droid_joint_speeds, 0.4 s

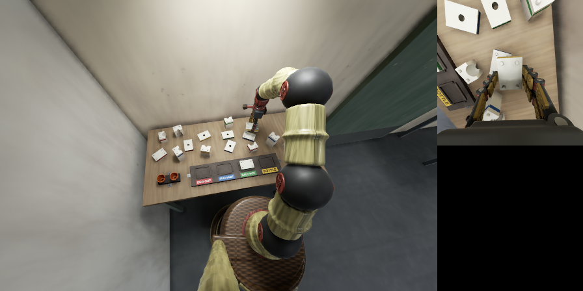R joints 1 28 26 83 1 44 90, 661 -8 923, 0 1 -100, 100 -3 0, 57. Torso joints 247. Camera 46 195 1721, 49 2 -87, 5 -100 0

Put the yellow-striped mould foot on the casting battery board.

[0.10, -0.48, 0.18, 0.55, 0.00, -0.20, -0.32, 0.63, 0.000]
